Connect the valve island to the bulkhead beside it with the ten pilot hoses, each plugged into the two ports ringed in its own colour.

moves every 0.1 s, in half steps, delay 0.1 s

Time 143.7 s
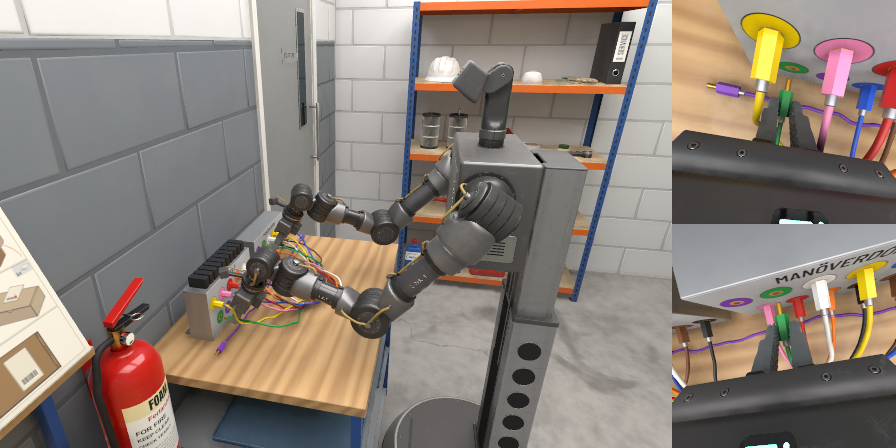C524 R442668578454588511522500598015e538652585 L424684494455589510522500598015e521659468

R473500506 L475498505
R477498505 L480498504
R475500505 L477498505
R469500507 L470498504
R469500507 L462498506504502507500
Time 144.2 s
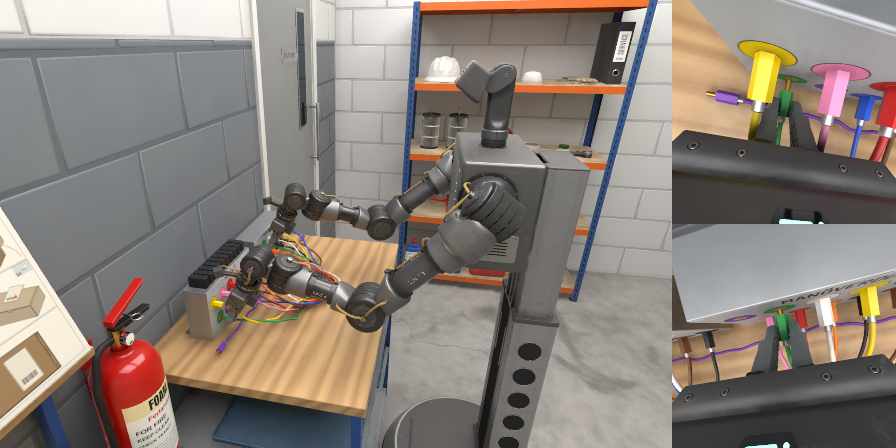C524 R438668579456589511522499598015e534647584 L422684495457590509521500598015e517655469

R467500507499500506500 L458500507
R463502508 L457500507502500512500
R459502509502500510500 L455500507
R459502509502500510500
R461500508
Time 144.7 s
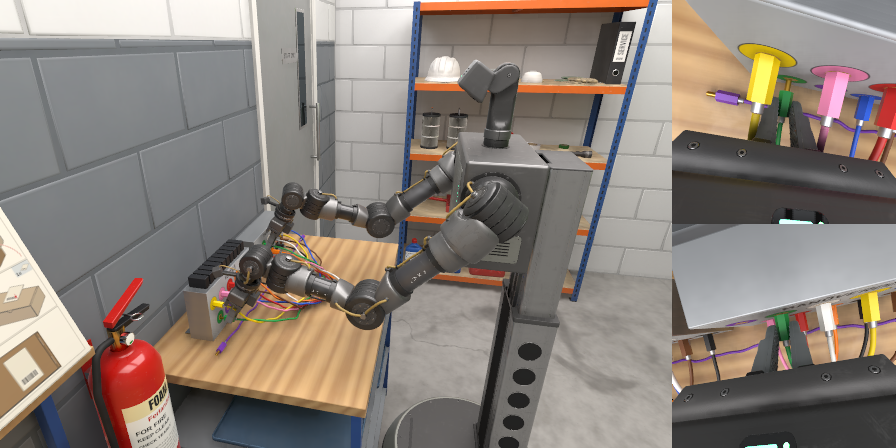C524 R437668579456589511522499598015e532645583 L422684495457590509522500598015e516654469

R463500508500500510500
R461500508 L457502509
R459500509
hold
hold
